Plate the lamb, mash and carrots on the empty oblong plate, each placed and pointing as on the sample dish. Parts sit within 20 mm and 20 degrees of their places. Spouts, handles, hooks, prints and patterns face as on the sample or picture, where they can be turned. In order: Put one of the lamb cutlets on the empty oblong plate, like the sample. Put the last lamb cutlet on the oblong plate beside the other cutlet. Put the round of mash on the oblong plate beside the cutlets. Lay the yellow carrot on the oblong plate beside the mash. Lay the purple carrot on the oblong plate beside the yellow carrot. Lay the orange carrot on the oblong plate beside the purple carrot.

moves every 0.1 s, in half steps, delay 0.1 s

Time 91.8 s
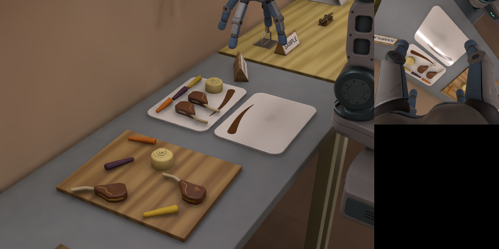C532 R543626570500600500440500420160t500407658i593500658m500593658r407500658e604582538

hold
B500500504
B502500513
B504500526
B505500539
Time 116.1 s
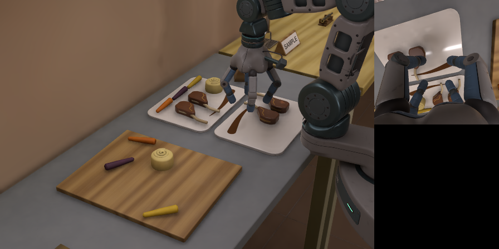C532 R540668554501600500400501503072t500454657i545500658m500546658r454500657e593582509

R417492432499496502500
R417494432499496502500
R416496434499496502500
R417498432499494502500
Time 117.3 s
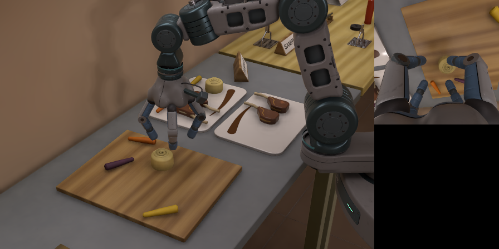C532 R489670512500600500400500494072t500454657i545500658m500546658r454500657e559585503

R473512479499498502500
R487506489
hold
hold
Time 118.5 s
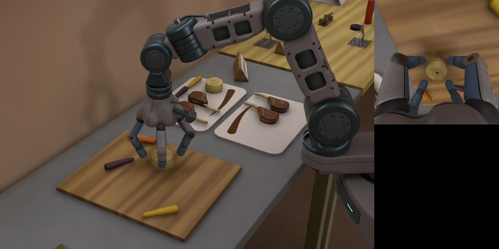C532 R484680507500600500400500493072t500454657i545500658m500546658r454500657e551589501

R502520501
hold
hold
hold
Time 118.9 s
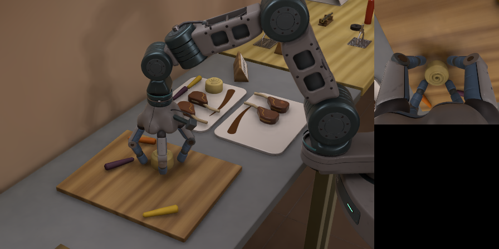C532 R484684508500600500400500493072t500454657i545500658m500546658r454500657e550589501

Rt500505500i495500500m500495500r505500500
hold
Ri495500500m500495500r505500500
Rt500505500i495500500m500495500r505500500
Ri495500500m500495500r505500500
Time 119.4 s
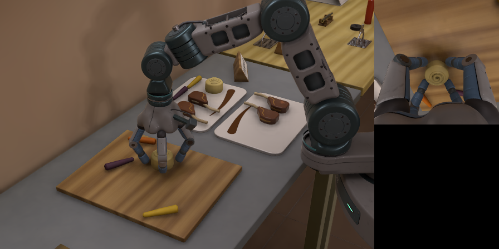C532 R484684508500600500400500493063t500459657i541500657m500541658r459500657e550589501

Rt500505500i495500500m500495500r505500500
Rt500505500i495500500m500495500r505500500
Rt500505500i495500500m500495500r505500500
Rt500501500i499500500m500499500r501500500
Rt500503499i494500498m500494498r505500498
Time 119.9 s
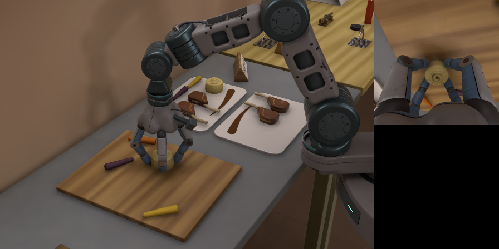C532 R484683508500600500400500493052t500465658i535500658m500536658r465500658e550589501

R500490500i493500497m500493497r506500497
R500472500r506500498
R500458500i494500498m500494498
R500454500
R500464500
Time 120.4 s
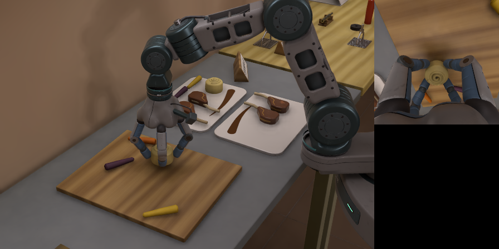C532 R484679508500600500400500493050t500465657i535500657m500535657r465500657e552588501

R500482500t500503499
hold
hold
hold
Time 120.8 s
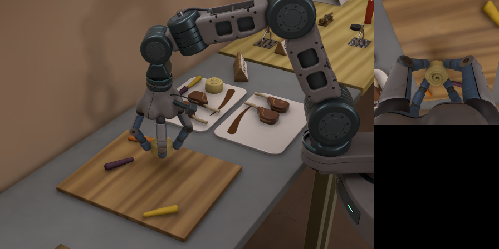C532 R484674508500600500400500493050t500466657i534500657m500534657r466500657e553588501

R514498509
R532496519
R556494535500502500500
R574492544
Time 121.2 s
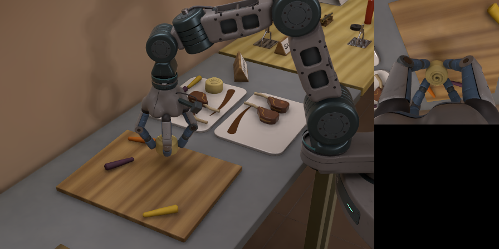C532 R488674510500600500400500493050t500466657i534500657m500534657r466500657e556587502

R586492553500504500500
R590492554
R594496555501504498500
R593498557
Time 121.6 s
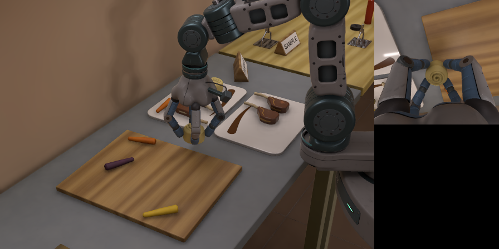C532 R506672521499600500400499495049t500466657i534500657m500534657r466500657e571582504

R593500557501502498500
R593504557501502498500
R591510556501504498500
R588516553499504497500
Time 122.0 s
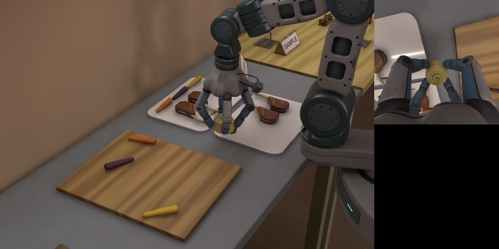C532 R526673533499600500400499497049t500466657i534500657m500534657r466500657e586581505

R579522548
R567528540501502498500
R546536527
R530538518501502498500
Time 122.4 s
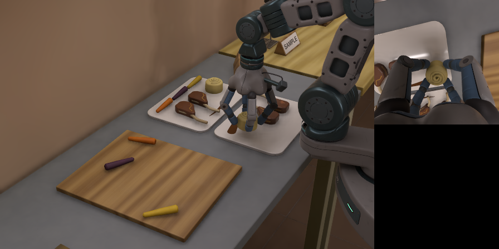C532 R541678542499600500400499499049t500466657i534500657m500534657r466500657e595583504

R514532509
R505524504
hold
R500504500
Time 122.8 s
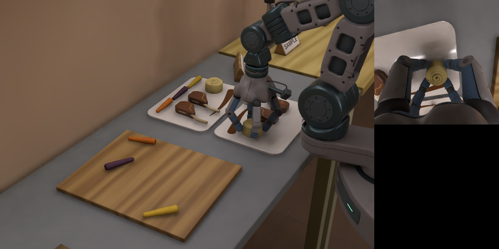C532 R544685544500600500400500500049t500466657i534500657m500534657r466500657e594583507

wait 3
Rt500501499i498500499m500498499r502500499
Rt500499500i501500500m500501500r499500500
Rt500498500i502500500m500502500r498500500
Rt500496500i504500500m500504500r496500500
Rt500491500i509500500m500509500r491500500
hold
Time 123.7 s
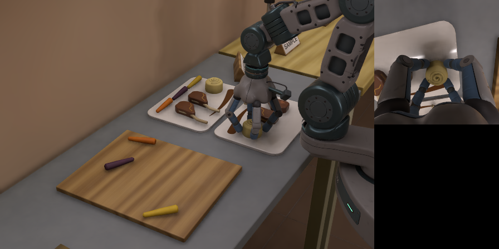C532 R544685544500600500400500500053t500464657i536500657m500536657r464500657e593582507

hold
hold
hold
hold
R500484500
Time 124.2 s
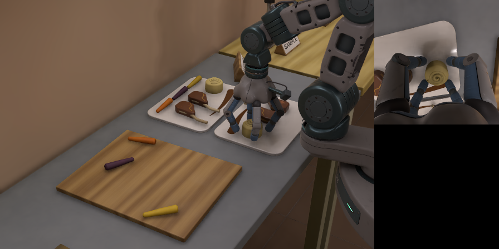C532 R544685544500600500400500500069t500456657i544500657m500544657r456500657e593582507

R499464497
R487446481500498500500
R472438462500494500500t500505500i495500500m500495500r505500500
R457446438500484500500t500511500i489500500m500489500r511500500
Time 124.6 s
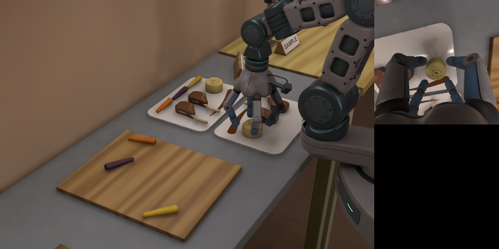C532 R543678543500600500400500499069t500456657i544500657m500544657r456500657e596583504

R444460419500474500500t500511500i489500500m500489500r511500500
R435474408500470500500t500501500i498500500m500498500r502500500
R434484405500468500500t500503499i494500498m500494498r506500498
R435492406498466499500t500501500i499500500m500499500r501500500
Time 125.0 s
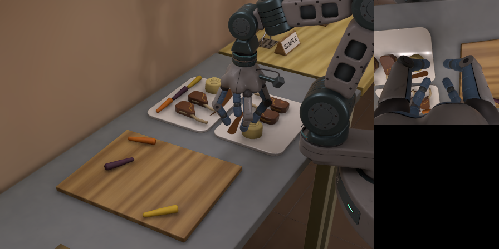C532 R532669527500600501401500484050t500466657i534500657m500534657r466500657e596583500

R435496406498466499500t500505500i494500499m500493499r506500499
R434500405499466502500
R434504405499466502500t500501501i499500501m500499501r501500501
R435506406497468501500t500501500i498500500m500499500r501500500
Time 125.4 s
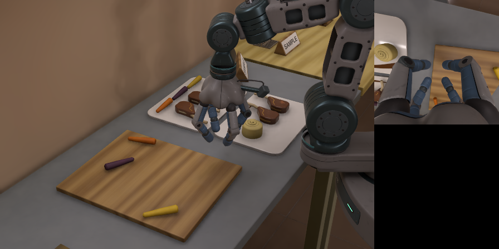C532 R519668507500600501408501460042t500469657i530500656m500530656r470500656e587582499

R435508406497468501500t500499500i502500501m500502501r497500501
R435512406499466502500i501500501r499500501
R435514408499466502500
R435516408499466502500
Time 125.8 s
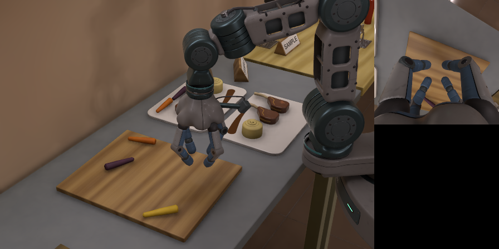C532 R505669487500600501421501439043t500469657i531500657m500530657r469500657e573582494

R437520413499468502500t500501500
R445522422499468502500
R455522437497470501500
R468518456497476501500
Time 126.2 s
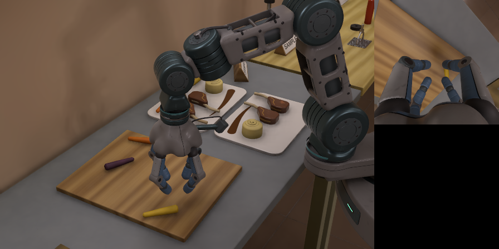C532 R492674469500600501437501422043t500469657i531500658m500531657r469500658e559586485

R479512474499484502500
R491506489
hold
hold
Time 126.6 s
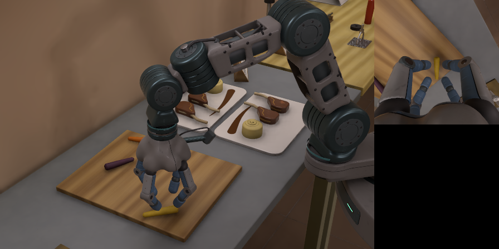C532 R487676462500600500448500415043t500469657i531500658m500531657r469500658e553589482

hold
R500500500
R500506500
R500518500
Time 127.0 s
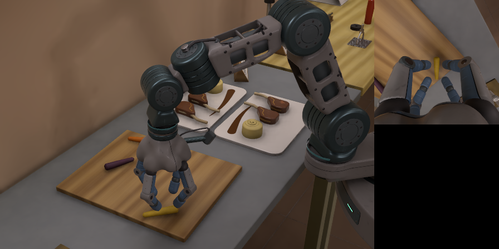C532 R488677462500600500448500415043t500469657i531500658m500531657r469500658e553589482

R500528500
R500532500
R500530500
R500526500
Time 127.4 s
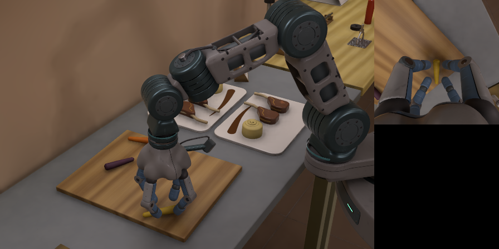C532 R488682462500600500448500415043t500469657i531500658m500531657r469500658e552590482

R499516502
R501508503
hold
hold
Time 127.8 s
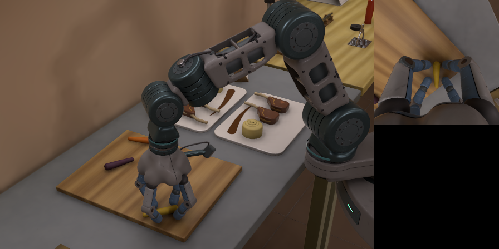C532 R488685462500600500448500415043t500469657i531500657m500531657r469500658e550590481

Rt500504500i495500500m500496500r505500500
hold
Rt500504500i495500500m500496500r505500500
Rt500504500i495500500m500496500r506500500
Rt500504500i495500500m500496500
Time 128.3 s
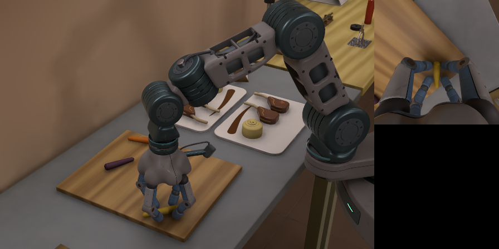C532 R488685462500600500448500415035t500473657i527500658m500527657r473500658e551590481

Rt500504500i495500500m500496500r506500500
Rt500504500i495500500m500496500r506500500
Rt500499500i499500500m500496500r506500500
Rm500495500r506500500
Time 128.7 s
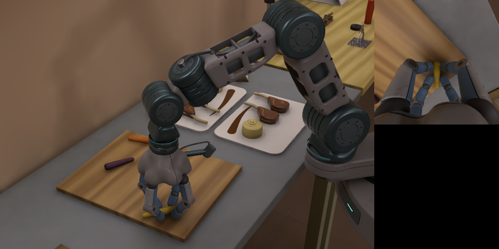C532 R488685462500600500448500415027t500477657i524500658m500523657r479500658e551590481

Rt500503499i495500498m500497499r504500498
R500504500i494500498m500497498r504500497
hold
R500494500
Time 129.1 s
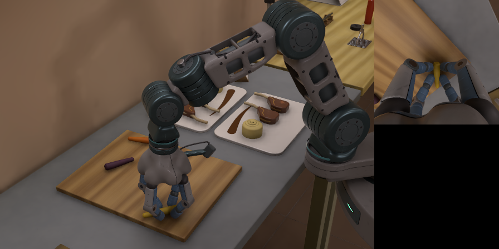C532 R488685462500600500448500415026t500477657i523500658m500522657r480500658e551590481

R500474500
R500458500
R500454500
R500466500
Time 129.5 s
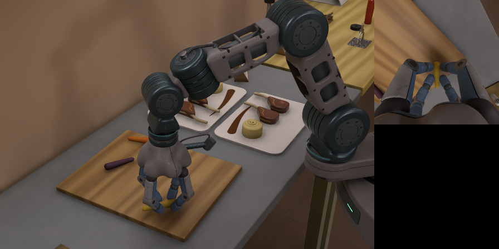C532 R488679462499600500448500415025t500478657i523500658m500522657r480500657e552589482

R500484500
hold
R500500500
hold
R501498503500502500500
R511498512500508500500
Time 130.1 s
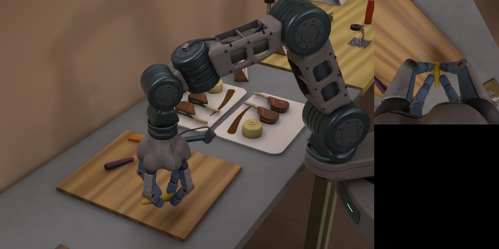C532 R488676462500600500448500415025t500478657i523500658m500522657r480500657e553589482

R524498522500516500500
R534496532500526500500
R537494537500534500500
R538496539500538500500
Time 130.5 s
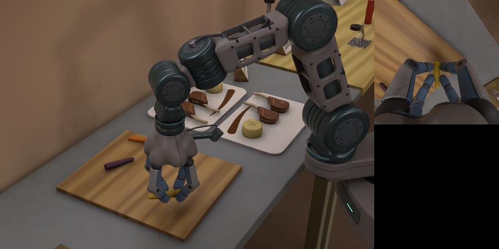C532 R492675466499600500438500421025t500478657i523500658m500522657r480500657e558586484

R540496540501538498500
R540496540501540498500e539488508
R538496539500540500500
R538496537500538500500i495501498m499497499r504501499
